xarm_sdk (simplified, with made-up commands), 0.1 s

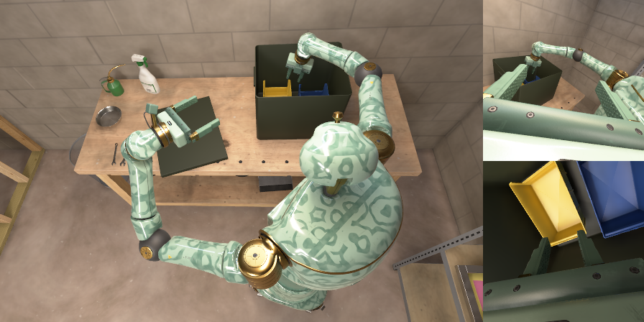R 545 -491 303, 19 6 -98, -83 -52 -19, 44. L 423 77 670, -10 -99 -7, -99 9 8, 110. Camera -69 326 1327, 39 -29 -87, -68 -73 -6
right.set_servo_cartesian([544.9, -491.4, 303.4, -169.1, -2.6, -58.7])
right.set_gripper_position(338)
left.set_servo_cartesian([422.6, 76.6, 670.2, 131.0, -83.9, -46.6])
left.set_gripper_position(850)

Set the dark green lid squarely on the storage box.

right.set_servo_cartesian([544.3, -485.9, 309.7, -165.1, 2.8, -64.7])
left.set_servo_cartesian([422.5, 76.8, 670.3, 131.2, -84.0, -46.7])
